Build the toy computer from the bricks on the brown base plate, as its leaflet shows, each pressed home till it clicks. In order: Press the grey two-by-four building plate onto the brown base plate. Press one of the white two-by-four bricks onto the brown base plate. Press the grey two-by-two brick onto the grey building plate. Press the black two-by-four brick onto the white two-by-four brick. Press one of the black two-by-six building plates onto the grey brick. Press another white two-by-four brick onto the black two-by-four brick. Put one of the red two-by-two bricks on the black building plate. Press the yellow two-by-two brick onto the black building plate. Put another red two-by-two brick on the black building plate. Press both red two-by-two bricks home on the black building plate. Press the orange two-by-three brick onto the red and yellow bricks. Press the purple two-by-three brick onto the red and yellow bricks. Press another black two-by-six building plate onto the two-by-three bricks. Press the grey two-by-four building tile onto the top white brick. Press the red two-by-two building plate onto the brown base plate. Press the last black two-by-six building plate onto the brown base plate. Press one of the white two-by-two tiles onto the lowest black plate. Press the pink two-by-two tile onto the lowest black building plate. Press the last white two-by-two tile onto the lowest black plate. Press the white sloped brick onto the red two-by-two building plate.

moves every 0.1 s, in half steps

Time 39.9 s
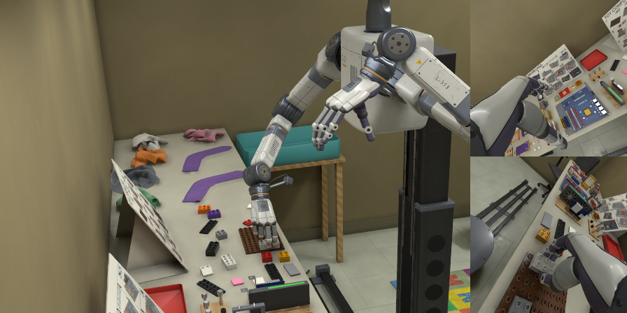C520 R513728683500600499512499401025t515527624i524568625m506568624r490542556l478542551e539645773 L552601553500600500599500517096t515512623i521394624m504394625r487393622l472396602e635607544

R502530506
R502528506
R504530507
R505532509
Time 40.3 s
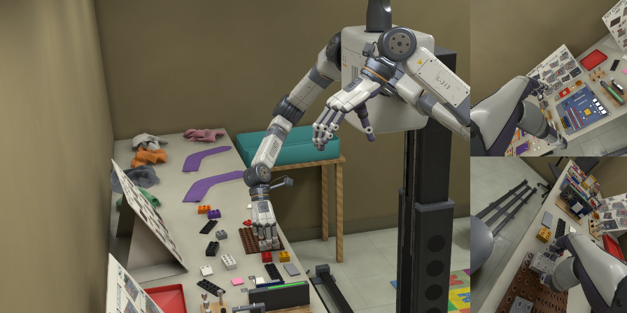C520 R513729683500600499512499401025t515527624i524567625m506568624r490542556l478542551e539645773 L552601553500600500599500517096t515512623i521394624m504394625r487393622l472396602e635607544

hold
R505534509
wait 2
R501516504t503524492i499488497m500489497
R500502500t501508498i500496499m500496499
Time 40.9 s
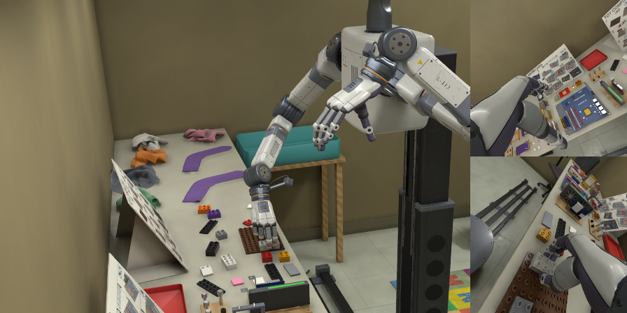C520 R513729683500600499512499401026t515527623i524568625m506568624r490542556l478542551e539645773 L552601553500600500599500517096t515512623i521394624m504394625r487393622l472396602e635608544

R499498498t500499500i500501500m500501500
R500498500t500497500i500503500m500503500
R500490500t500496500i500505500m500505500
R498478501501498502500t500494500i500505500m500506500r500500503l500499501
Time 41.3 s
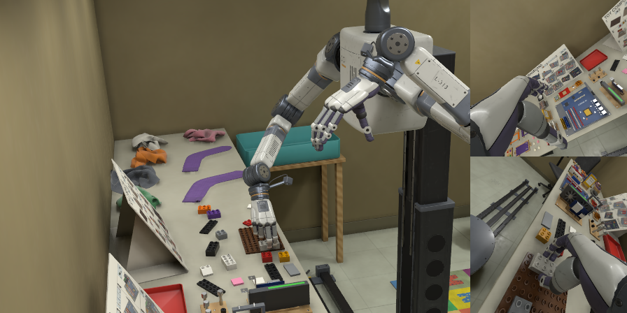C520 R513728683500600500512500401034t515523624i524572625m506572624r490542556l478542551e539645773 L552601553500600500599500517096t515512623i521394624m504394625r487393622l472396602e635607543

R484462509501494502500m500504501r500499504l501498506
R467456520500490500500t500497501m500501501r500498507l500499504
R440468537499488498500l500499502
R418484551499486498500r500499505l500500502
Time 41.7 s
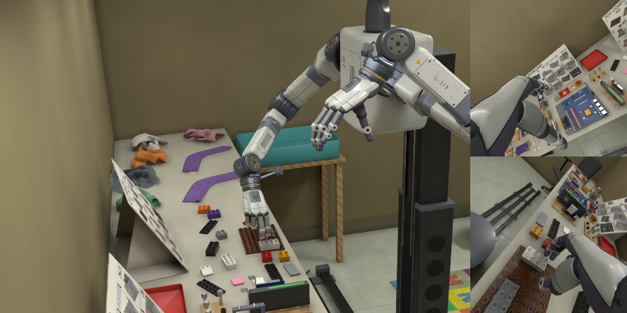C520 R505721688500600500519500402040t515519624i524574625m506574625r490540563l478540556e536641776 L552601553500600500599500517096t515512623i521394624m504394625r487393622l472396602e635607544

R406498559500484500500r500500502
R404502560500484500500r500500502
R404504560500486500500l500500502
R406504559500486500500
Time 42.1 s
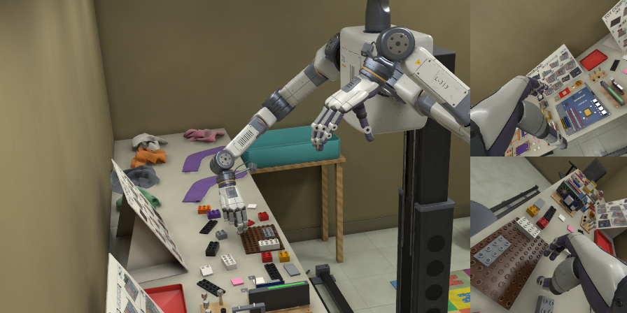C520 R487721699500600499528499404040t515519625i524574625m506574625r490540566l478540558e531639772 L552601553500600500599500517096t515512623i521394624m504394625r487393622l472396602e635607544

R414506554501486502500
R428506545501486502500
R450510531501488502500
R470512520500492500500l501499501
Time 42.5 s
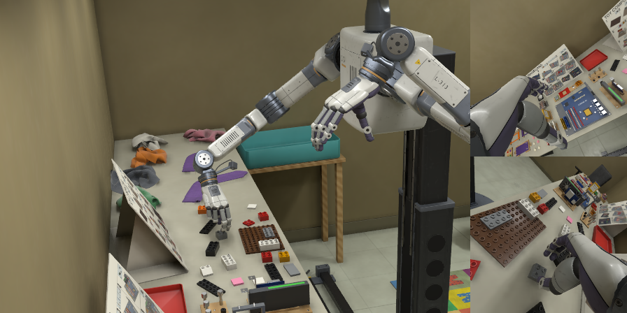C520 R474722707500600499537499407040t515519625i524574625m506574625r490540566l478540559e525638765 L552601553500600500599500517096t515512623i521394624m504394625r487393622l472396602e635607544

R486510509
hold
hold
hold
R500510500
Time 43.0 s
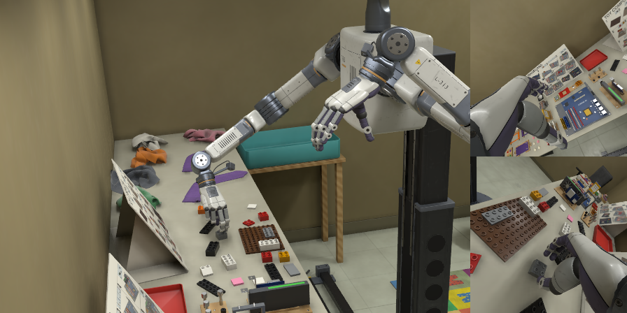C520 R473723708500600499537499407040t515519625i524574625m506574625r490540566l479539560e524639763 L552601553500600500599500517096t515512623i521394624m504394625r487393622l472396602e635607544

R500522500503498500500
R502528499
R503528500
R501524502
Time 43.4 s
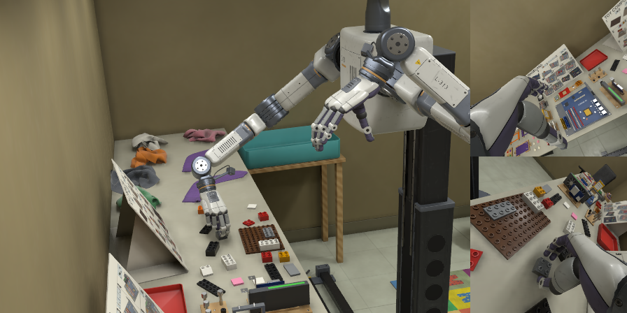C520 R473728708500600501538501408040t515519625i524574625m506574625r490540566l479539560e524640759 L552601553500600500599500517096t515512623i521394624m504394625r487393622l472396602e635607544

R500518500
hold
hold
hold
R500500500t500507500i500494500m500494500
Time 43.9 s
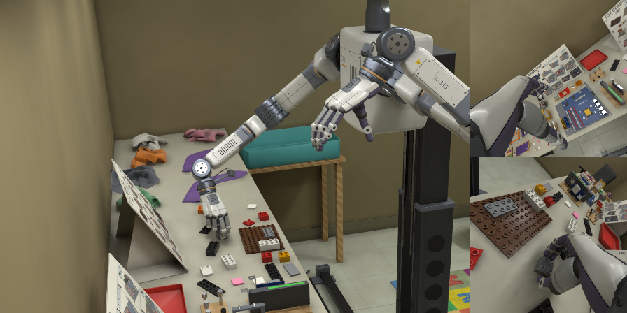C520 R473730708500600501538500408040t515519625i524574625m506574625r490540566l479539560e524641758 L552601553500600500599500517096t515512623i521394624m504394625r487393622l472396602e635607544

Rt500504500i500499500m500499500
Rt501514497i499494499m500494498r500501498l500501498
Rt500505500i500495500m500495500r500501500l500501500
Rt500500501i500496500m500496500
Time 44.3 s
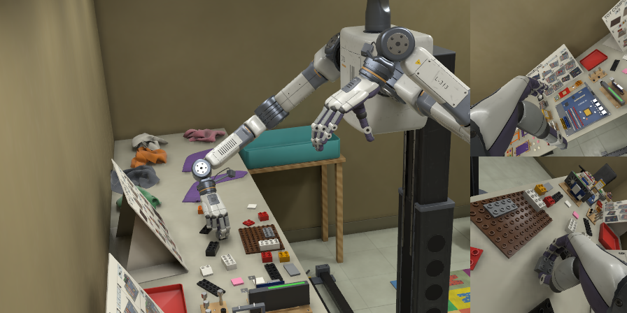C520 R473730708500600501538500408029t515525624i524569625m506569625r490541565l479540559e524641758 L552601553500600500599500517096t515512623i521394624m504394625r487393622l472396602e635607544

Rt501509498m500497499r500499500l500499500
Rt502524492i499492498m500493497r500500497l500500498
Rt504534487i498487496m500488495
R500498500t503530488i498485495m499486494r500500497l501501497
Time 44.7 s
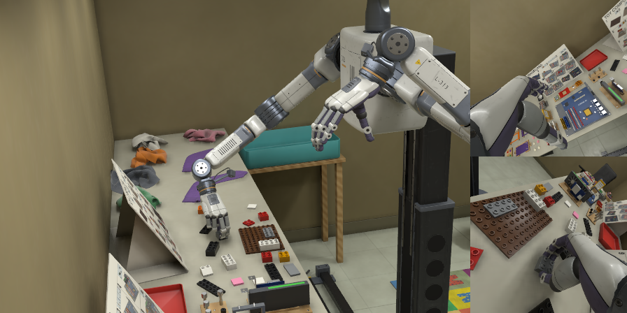C520 R473730708500600501538501408026t515529624i524570625m506570625r490541563l479540557e524641758 L552601553500600500599500517096t515512623i521394624m504394625r487393622l472396602e635607544

R502488499499502498500t503531488i498482495m499483494r500500497
R507474499500504500500l501501498e504486533
R528466500500508500500r500500497l500500498e519482560
R554464499500512500500
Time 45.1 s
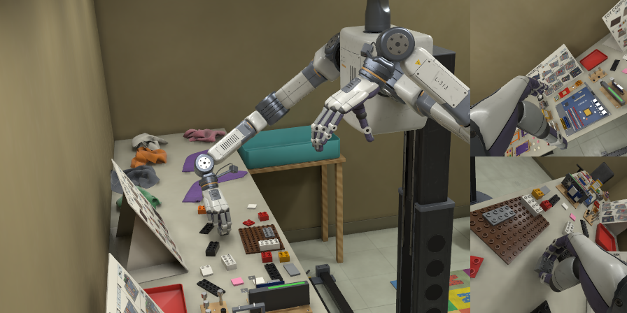C520 R476725708500600501535501406025t515528624i524569625m506569625r490540560l479540555e525639763 L551601553500600500599500517096t515512623i521394624m504394625r487393622l472396602e635607544

R577476498499514498500i498484495m500485494r500501497l500500498
R585486499498514501500
R590492498498514501500t503530488i498485495r500501498l500501498
R590494495499514498500
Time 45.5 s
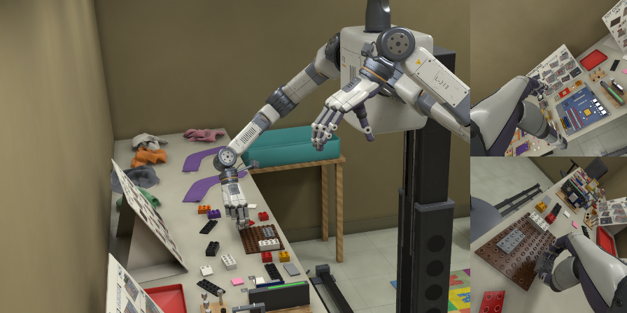C520 R493722708500600500526500403025t515528624i524568625m507569625r490541557l478541552e534637778 L552601553500600500599500517096t515512623i521394624m504394625r487393622l472396602e635607544

R590496495499514498500t503529489m499486495r499501498l500501498e541482552
R587496498499514498500
R581500500500514500500t504530488m499485494r499501499
R568506497500512500500
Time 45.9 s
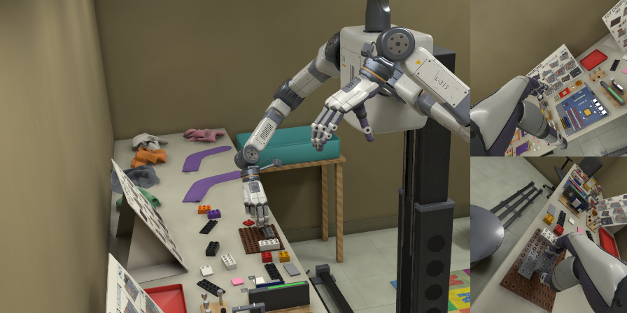C520 R509722707500600500516500401025t515528624i524569625m506569625r490542556l478542551e542634788 L552601553500600500599500517096t515512623i521394624m504394625r487393622l472396602e635607544

R543512498500508500500
R520516499
R506514500
hold
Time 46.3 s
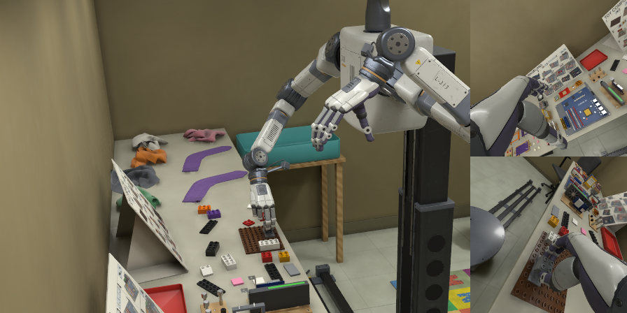C520 R513724707500600500514500401025t516528624i524569625m506569625r490542556l478542551e545634789 L552601553500600500599500517096t515512623i521394624m504394625r487393622l472396602e635607544

hold
hold
R498504501
R497506503
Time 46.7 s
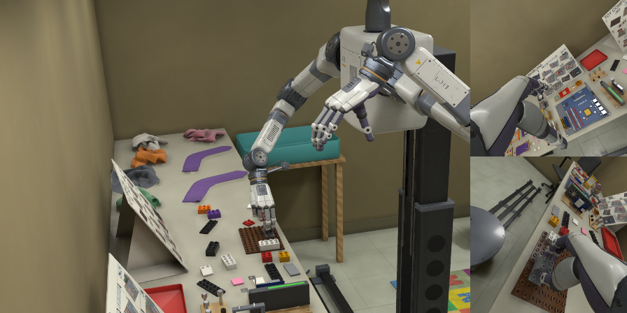C520 R513725707500600500514500401025t516528624i524569625m506569625r490542556l478542551e545635789 L552601553500600500599500517096t515512623i521394624m504394625r487393622l472396602e635607544

R497508503
R498506501
R501506502
R501506502
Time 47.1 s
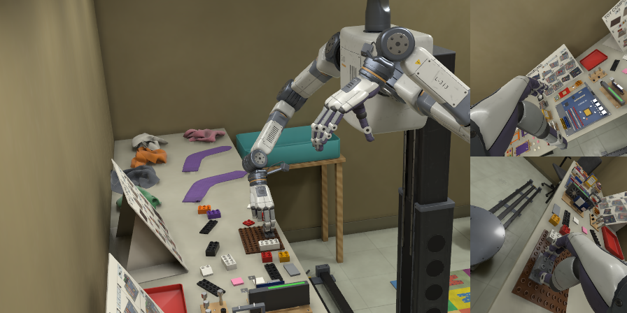C520 R513726707500600500514500401025t516528624i524569625m506569625r490542556l478542551e545635788 L552601553500600500599500517096t515512623i521394624m504394625r487393622l472396602e635607544

hold
R500504500
hold
hold
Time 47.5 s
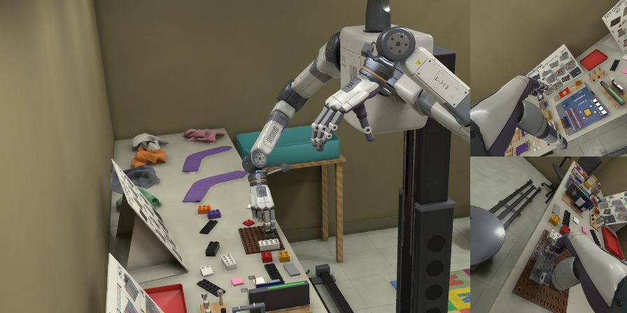C520 R513726707500600500514500401025t516528624i524569625m506568624r490542556l478542551e545635788 L552601553500600500599500517096t515512623i521394624m504394625r487393622l472396602e635607544

R500506500t503531487i498484495r500501500
R500508500
R501510502
R501512502
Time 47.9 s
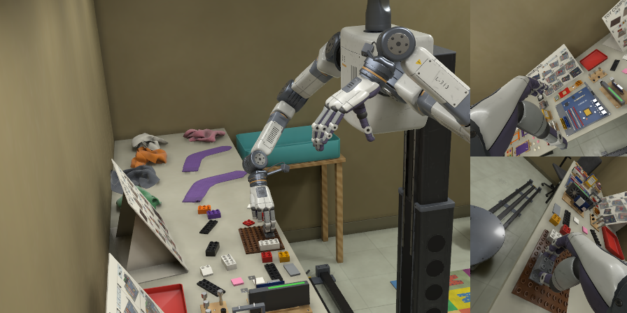C520 R513726707500600500514500401025t516528624i524568625m506568624r490543556l478542551e545636788 L552601553500600500599500517096t515512623i521394624m504394625r487393622l472396602e635607544

hold
hold
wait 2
R501510502
R501512502
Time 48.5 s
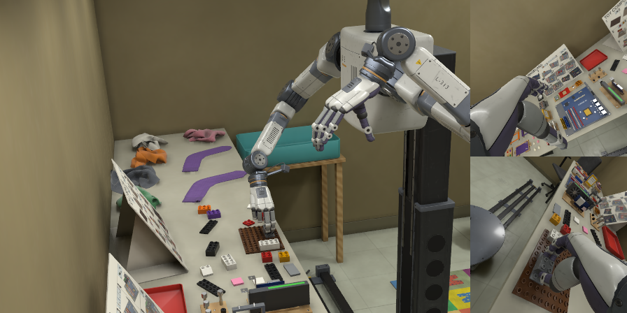C520 R513727707500600500514500401025t516528624i524568625m506568624r490543556l478542551e545636788 L552601553500600500599500517096t515512623i521394624m504394625r487393622l472396602e635607544

R503512503
R501514504
hold
hold
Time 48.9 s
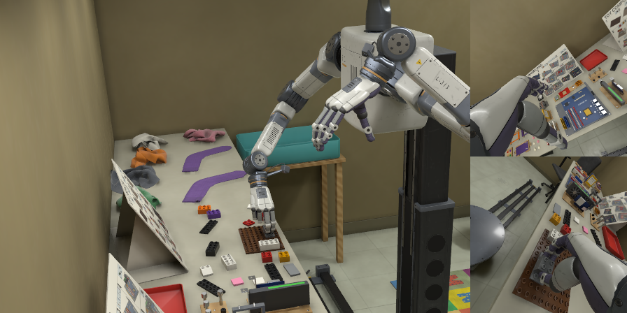C520 R513727707500600500514500401025t516528624i524568625m506568624r490543556l478542551e545636788 L552601553500600500599500517096t515512623i521394624m504394625r487393622l472396602e635607544

R501516504
hold
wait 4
R501506502t501517495i499492498m500492498
R500500500t500501500i500499500m500499500
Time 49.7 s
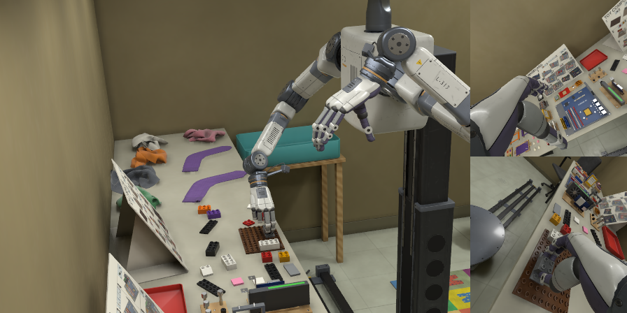C520 R513727707500600500514500401026t515527624i524568625m507568624r490543556l478542551e545636788 L552601553500600500599500517096t515512623i521394624m504394625r487393622l472396602e635607544

R499500498t500498500i500502500m500502500
R499498498t500496500i500504500m500504500
R499490498t500493500i500506500m500506500r500499502l500499501
R499478498500502500500t500493500i500505500r501497503l501497503
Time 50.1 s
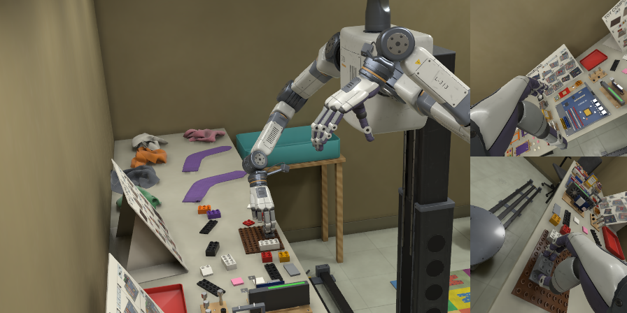C520 R513726707500600500514500401037t515521624i524574625m507574625r490542557l478541551e545636788 L552601553500600500599500517096t515512623i521394624m504394625r487393622l472396602e635607544

R489474496500514500500t500496500i500501500m500502500r500499505l501498505
R479474491500528500500r500499504
R470484486500538500500m500499501l500500502
R467492483500542500500i500500501r500500502l500500502
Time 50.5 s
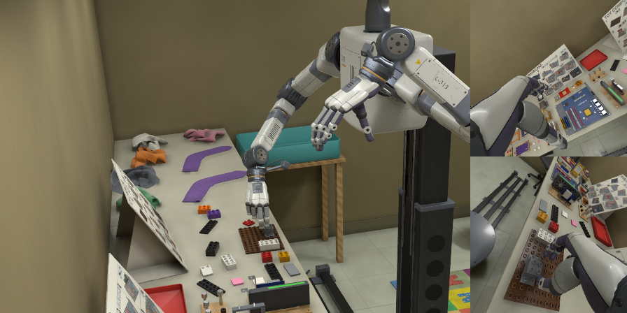C520 R509722705500600500495500400040t515519624i524574625m507574625r490541562l478539556e546634790 L552601553500600500599500517096t515512623i521394624m504394625r487393622l472396602e635607544

R465498483500542500500r500500502
R465500483500542500500r500500502
R465500483500542500500r500500502l501500502
R465500483500542500500r500500502
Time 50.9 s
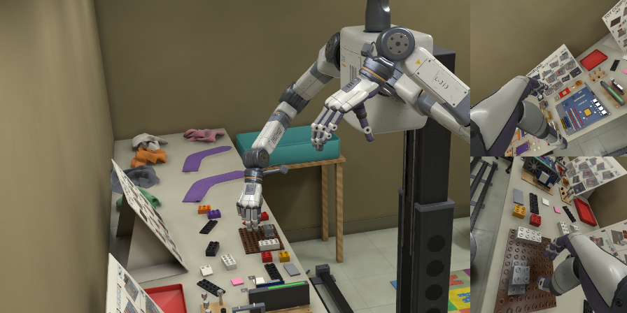C520 R502722702501600500467500406040t515519624i524574626m507574626r490541564l479539558e547637788 L552601553500600500599500517096t515512623i521394624m504394625r487393622l472396602e635607544

R463500484500542500500r500500502l500500502
R465500483500542500500l500500501
R465500483500544500500
R463500481501544502500
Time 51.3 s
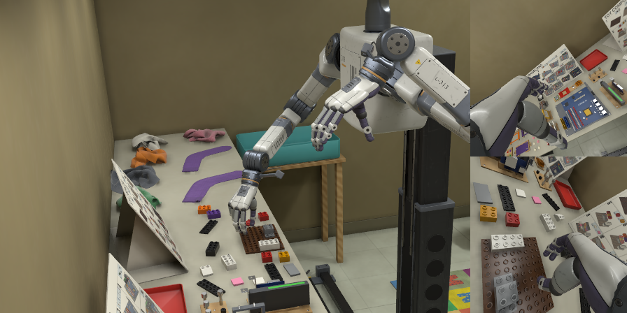C520 R495721698501600500441500419040t515519624i524574626m507574626r490541566l479539559e551644783 L552601553500600500599500517096t515512623i521394624m504394625r487393622l472396602e635607544

R463500481501544502500
R463500481501544502500
R465502483500542500500
R465502483500542500500
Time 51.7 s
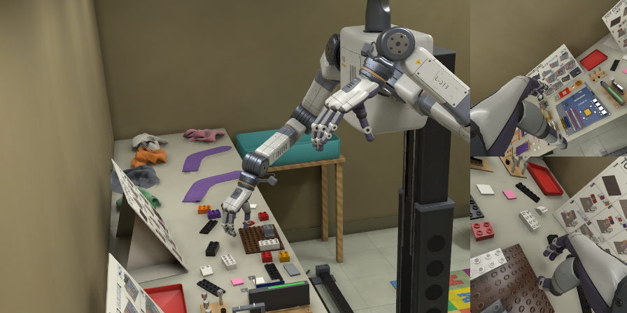C520 R488722695501600500421501439040t515519624i524574626m507574626r490541566l479539559e555653775 L552601553500600500599500517096t515512623i521394624m504394625r487393622l472396602e635607544

R465500483500542500500
R465500483501542502500
R463500481501542502500
R463500481501542502500
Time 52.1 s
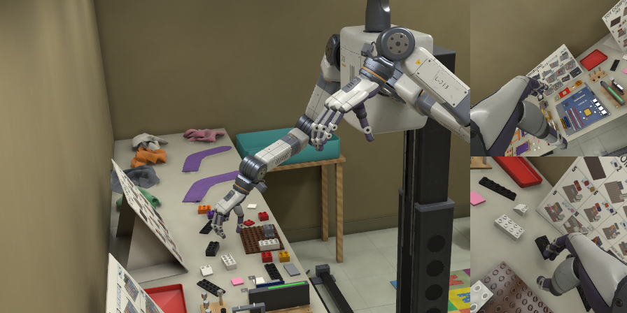C520 R481722691501600500407501464040t515519624i524574626m507574626r490541566l479539559e558661763 L552601553500600500599500517096t515512623i521394624m504394625r487393622l472396602e635607544

R465500483500542500500
R465500483500542500500
R465500483501542502500
R463500481501542502500
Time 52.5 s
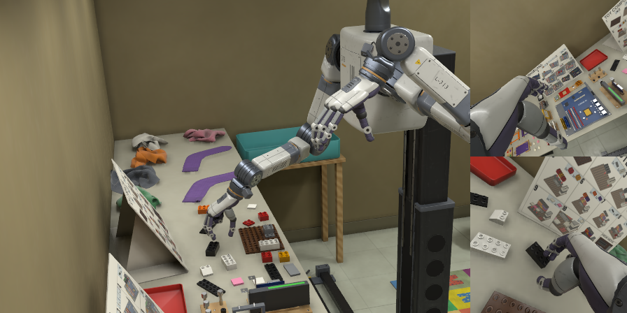C520 R474722688501600500400501492040t515519624i524574626m507574626r490541566l479539559e558665750 L552601553500600500599500517096t515512623i521394624m504394625r487393622l472396602e635607544

R463500481501540502500e480508433
R463502481500538500500e469500445
R470506486500532500500e467494460
R475510489500524500500e471494469
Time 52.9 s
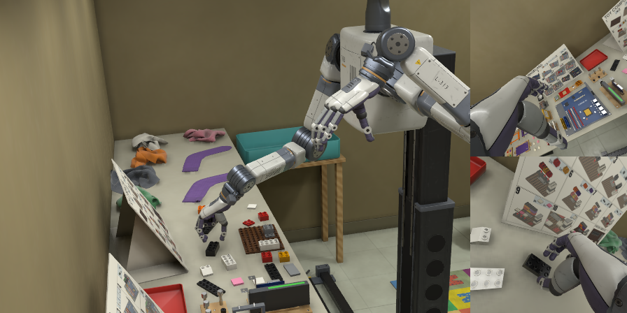C520 R467722685501600499401501516040t515519624i524574626m507574626r490541566l479539559e553666739 L552601553500600500599500517096t515512623i521394624m504394625r487393622l472396602e635607544

R488508495501512502500e483496483
hold
R500500500
R500500500500500500500
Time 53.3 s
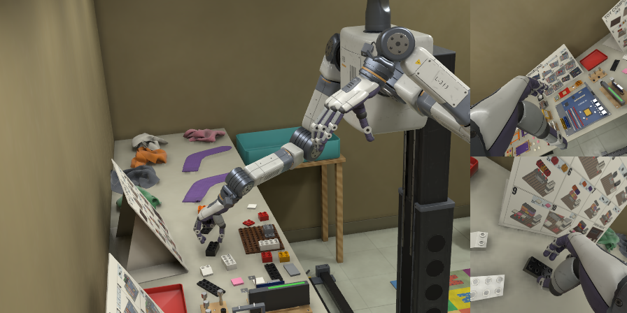C520 R466723684500600500402500520040t515519624i524574626m507574626r490541566l479539559e551665737 L552601553500600500599500517096t515512623i521394624m504394625r487393622l472396602e635607544

hold
R500506500
R500516500
R500524500
R501528502
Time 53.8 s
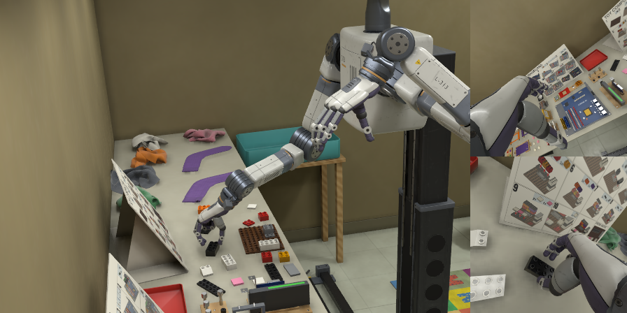C520 R466726684500600500402500520040t515519624i524574626m507574626r490541566l479539559e551665736 L552601553500600500599500517096t515512623i521394624m504394625r487393622l472396602e635607544

R501526502
R500522500
R499514498
hold
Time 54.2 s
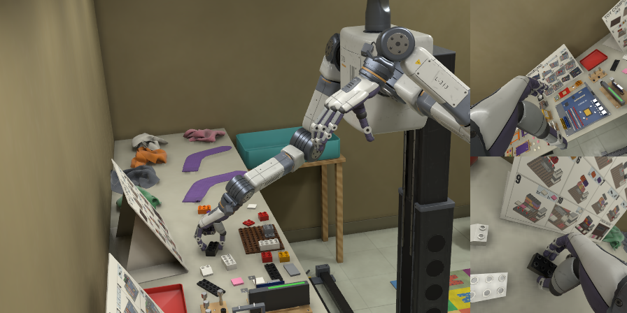C520 R466730684500600500402500520040t515519624i524574626m507574626r490541566l479539559e551665735 L552601553500600500599500517096t515512623i521394624m504394625r487393622l472396602e635607544

hold
hold
Rt500511501i500488500m500488500
hold
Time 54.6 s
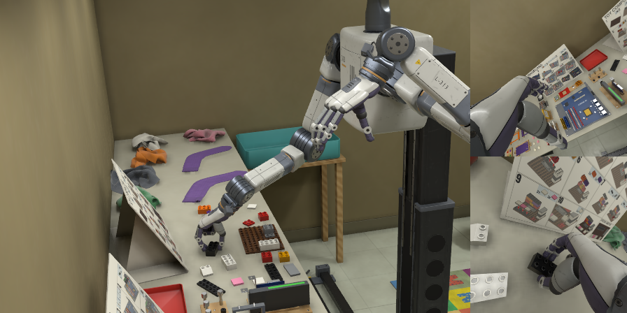C520 R466730684500600500402500520030t515523625i524568626m507568626r490541566l479539559e551665735 L552601553500600500599500517096t515512623i521394624m504394625r487393622l472396602e635607544

Rt500511500i499492499m500494499
Rt500506498i499495498m499497498
Rt502519494i498490497m499492496r500500498l500500498
Rt503529489i498485495m499486494r500500497l501500497
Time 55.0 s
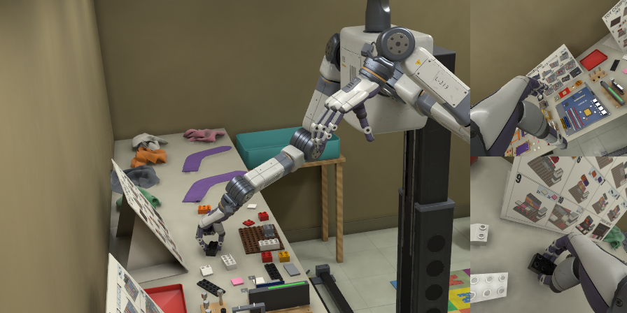C520 R466730684500600500402500520026t515525624i524566626m506566625r490541565l478539558e551665735 L552601553500600500599500517096t515512623i521394624m504394625r487393622l472396602e635607544

R503494500500504500500t504533487i498483494m499484493
R508482501500508500500t503533487i497481494m499483493r500500497l501501497
R520474499500518500500r500500497
R534476497500528500500l500500498e519508492
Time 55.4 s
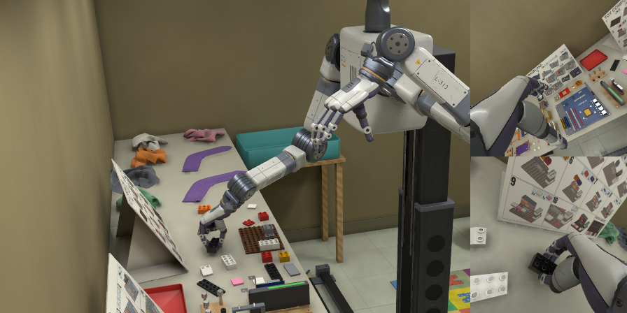C520 R469727684500600500404500528025t515526624i523566626m506566625r490541561l479540555e553666734 L552601553500600500599500517096t515512623i521394624m504394625r487393622l472396602e635607544

R547480497500536500500r500500497l500500498e518506493
R551484499502538499500t503532489l500500498e518506493
R553484497502538499500t503530489i498482494m500484494r500501497l500501498e524508482
R553488497500538500500e531510474
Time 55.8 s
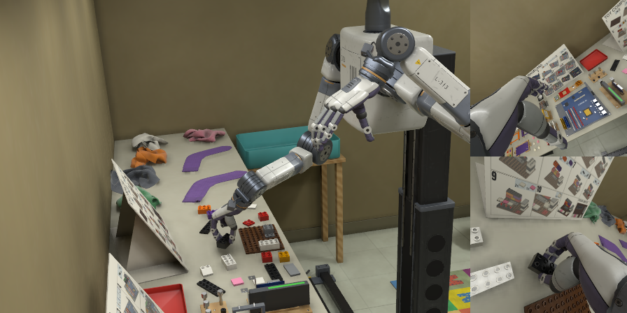C520 R479724684500600500414500551025t515525624i523566626m506566625r490541558l479540552e557668732 L552601553500600500599500517096t515512623i521394624m504394625r487393622l472396602e635607544

R553488497500538500500t503528490i499484495m500486495l500501499
R554486499502540499500t503527491r499501499l500501499
R553486497502540499500t502526491i498485495m499487494
R553488497500538500500t502525492m499487495r500501499l500501499
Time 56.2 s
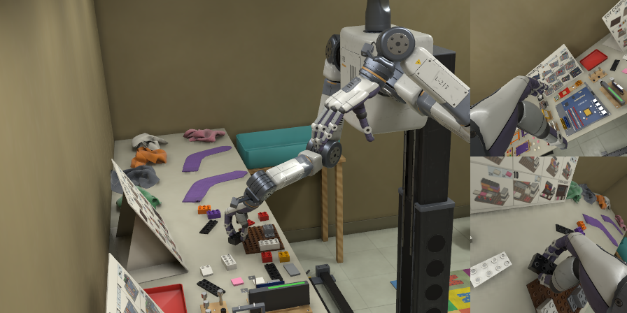C520 R489721684500600500431500572026t515525624i524566626m506566625r490542557l478541551e564669726 L552601553500600500599500517096t515512623i521394624m504394625r487393622l472396602e635607544

R553486497500538500500r500501499
R553486497500538500500t503526492e523504475
R553486497502540499500t503527491e511502483
R551488499502538499500e505500491
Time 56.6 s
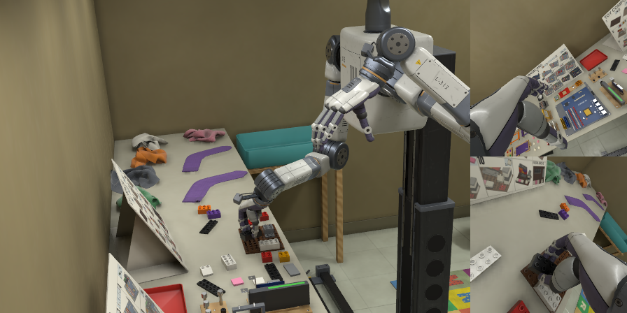C520 R499718683500600500452500588026t515525624i524566626m506566625r490543556l478542551e569670722 L552601553500600500599500517096t515512623i521394624m504394625r487393622l472396602e635607544

R553488497500538497500t503529490i498485495m500487494e504500492
R553488497499538498500t503530489i498484495m500486494e505500493
R550498497500538500500e512500487
R543514498500536500500
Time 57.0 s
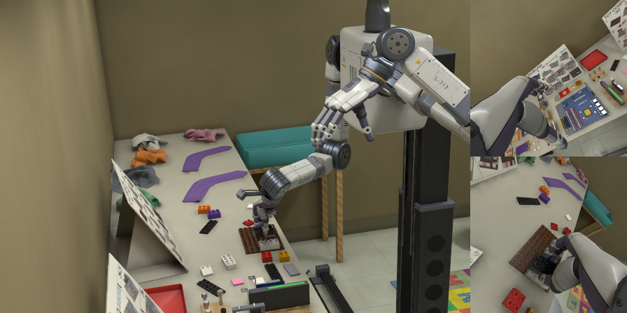C520 R509717683500600500476500597025t515525624i524565626m507566625r490543556l478542551e571670720 L552601553500600500599500517096t515512623i521394624m504394625r487393622l472396602e635607544

R533526499502528499500
R518526500502518499500
R506520500e497500497
Rt504529490
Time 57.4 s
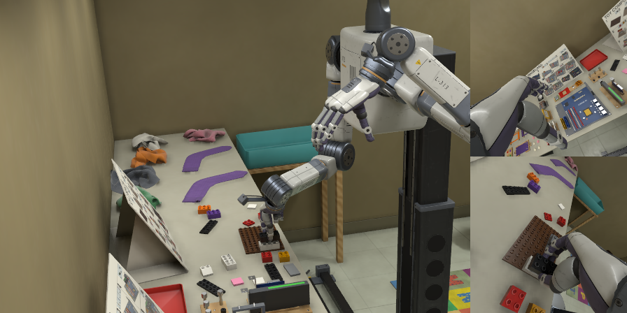C520 R513721683500600500487500599025t515525624i524565626m507566625r490543556l478542551e573670717 L552601553500600500599500517096t515512623i521394624m504394625r487393622l472396602e635607544

hold
hold
hold
R498504501499502498500
R497508503t503528491i497485495m498487495e489500509
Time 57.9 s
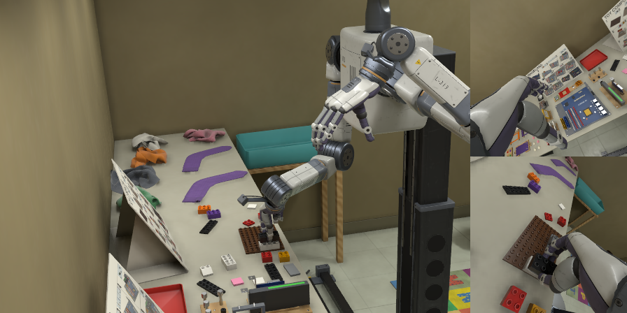C520 R513722683500600500487500599026t515525624i524565626m507566625r490543556l478542551e573670717 L552601553500600500599500517096t515512623i521394624m504394625r487393622l472396602e635607544

R497508503500502500500e485500513
R500506503e486500514
R500506500e488498510
R500506500t503529490i498484495e489498509
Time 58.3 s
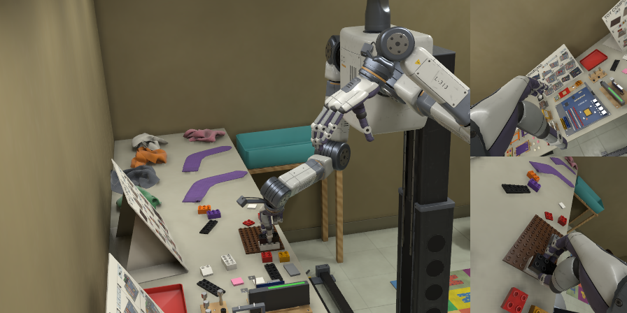C520 R512723683500600500488500599026t515525624i523566626m505566625r490543556l478542551e570670719 L552601553500600500599500517096t515512623i521394624m504394625r487393622l472396602e635607544

Re492500506
hold
Rt503530490m500486495
hold
hold
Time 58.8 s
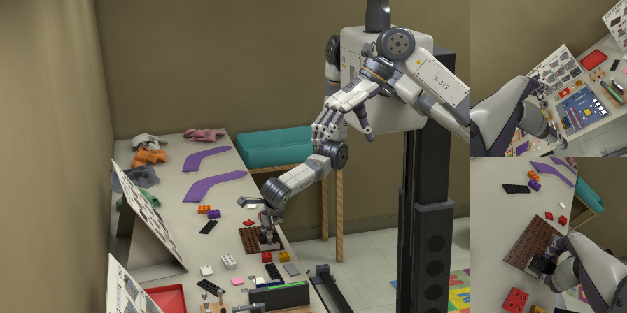C520 R512723683500600500488500599026t515525624i523566626m506566626r490543556l478542551e569670720 L552601553500600500599500517096t515512623i521394624m504394625r487393622l472396602e635607544

R503508500
R503514500
R503518500
R504520502
R504522502
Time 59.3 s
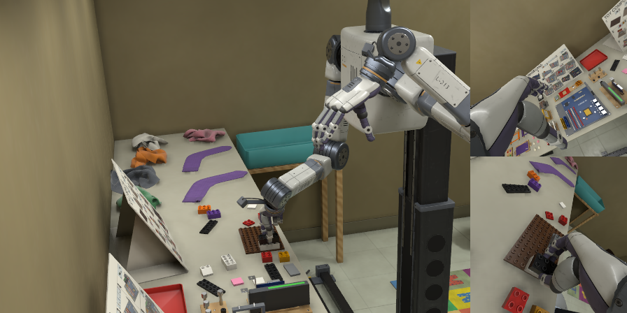C520 R512724683500600500488500599025t514525624i523566626m506566625r490543556l478542551e569670720 L552601553500600500599500517096t515512623i521394624m504394625r487393622l472396602e635607544

R504524502
R504524502t504530489i498483494m500485493
R504522502t504531489
R505522503i498482494
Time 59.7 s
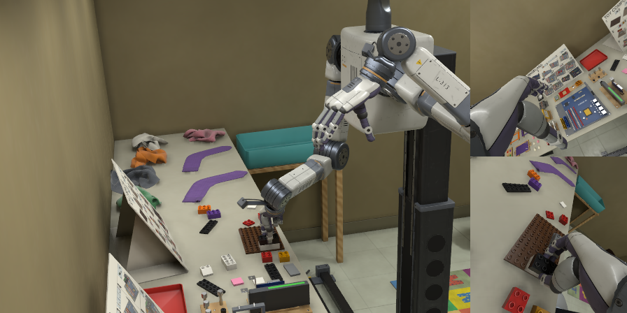C520 R512724683499600500488500599025t514525624i523565625m506565625r490543556l478542551e569670720 L552601553500600500599500517096t515512623i521394624m504394625r487393622l472396602e635607544

R505524503t504533488m499484494
Rt504534487i498482494
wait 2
R501512502t502518495i499491497m500492497
R500504500t500500501i499500500m500499500e491498505
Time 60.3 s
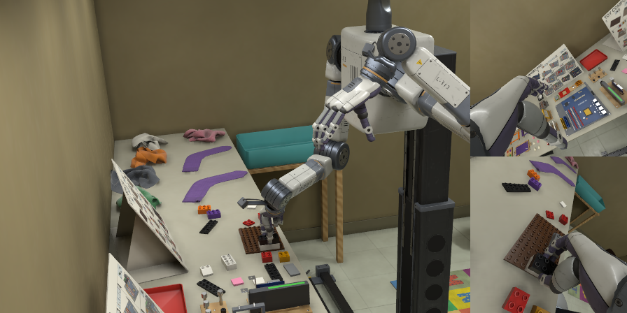C520 R512724683499600500488500599026t515525624i524565625m506565625r490543556l478542551e569670720 L552601553500600500599500517096t515512623i521394624m504394625r487393622l472396602e635607544

R499502498t500498500i500502500m500502500e490498506
R499500498t500496500i500504500m500504500e494498502
R500490497t500494499i500509500m500508500r500499502l500499501e512500490
R500476500500498500500m500508500r500497503l501497503e526500484
